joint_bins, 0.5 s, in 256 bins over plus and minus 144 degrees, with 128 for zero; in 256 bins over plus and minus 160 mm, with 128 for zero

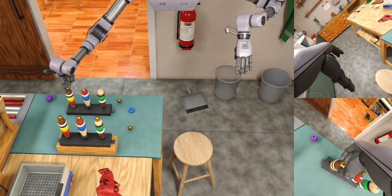R joints 26 39 57 27 -107 158, 405 -639 218, 30 0 -95, -95 -2 -30, 24, tips 14 28 124, 22 66 125, 5 68 126, -12 43 55, -28 40 51. L joints 4 74 125 -122 71 -144, 418 341 434, 0 0 -100, -100 0 0, 96, tips 15 12 123, 26 -105 124, 5 -106 125, -16 -106 122, -40 -102 103. Torso joints 801. Base. Camera 1634 6 1482, -67 -9 -73, -8 100 -5

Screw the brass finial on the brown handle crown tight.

118 129 140 120 137 86 86 128 123 128 128 131 128 128 132 128 128 127 130 128 128 130 128 128 128 128 128 128 255 128 128 128 128 128 128 128 128 128 128 128 128 128 128 128 128 128 128 128
